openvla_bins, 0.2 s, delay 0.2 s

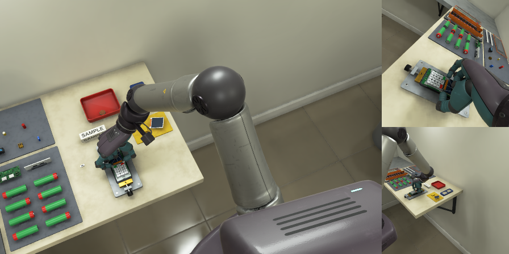R -211 108 1166, 6 63 77, -91 36 -23, 22, tips 17 21 106, 17 73 107, 7 43 68, -10 42 60, -22 40 54. Base. Camera 1089, 3 -50 -87

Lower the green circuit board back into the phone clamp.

128 129 130 128 128 128 20 128 128 128 128 128 128 128 128 129 128 128 128 128 128 128 128 128 128
